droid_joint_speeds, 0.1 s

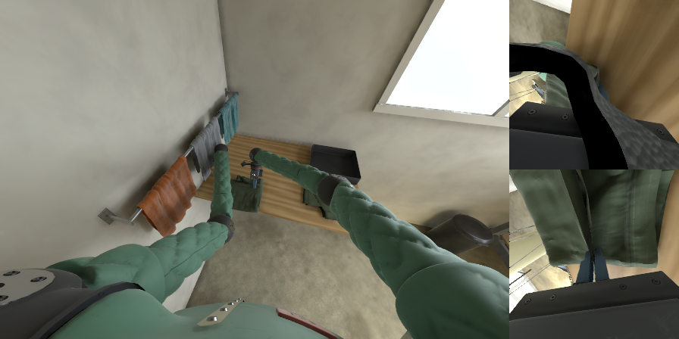R joints 59 1 -84 46 80 -87 -44, 811 116 838, -37 1 -93, 93 -2 -37, 5. L joints 34 -7 23 63 -25 -113 70, 815 331 840, -37 0 -93, 93 -2 -37, 5. Torso joints 933. Base. Head 9 46. Camera 148 14 1692, 68 10 -72, 15 -99 0

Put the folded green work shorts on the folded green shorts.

[-0.04, -0.02, 0.00, -0.07, -0.07, 0.12, -0.05, 1.00, 0.02, 0.02, 0.02, -0.13, 0.01, 0.10, 0.03, 1.00, -0.001, 0.000, 0.000, 0.00, 0.00, 0.00]
